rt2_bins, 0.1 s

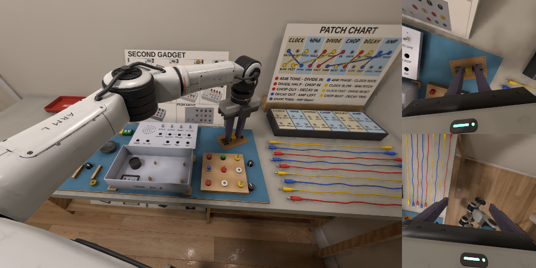R 300 -386 254, 0 0 -100, -94 -33 0, 128. L 588 32 29, 0 0 -100, 65 -76 0, 32. Base. Camera 148 24 457, 68 21 -70, 30 -95 0

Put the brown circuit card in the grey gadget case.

0 128 128 128 128 128 128 0 128 128 128 128 128 128 254 128 128 128
